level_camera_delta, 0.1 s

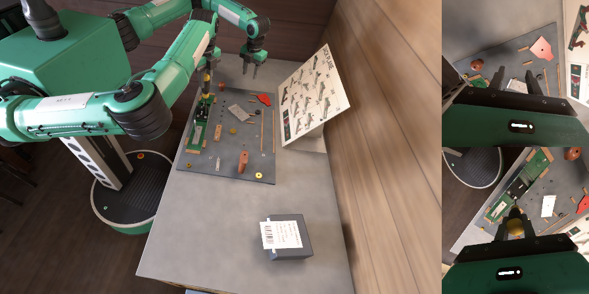R -38 488 663, 0 100 0, 71 0 70, 28. L 162 572 850, 1 100 0, 78 -1 -62, 47. Base. Camera 716, 3 81 59, 100 -4 0

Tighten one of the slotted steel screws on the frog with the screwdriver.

R501502501500452500472 L500500500 B500500500
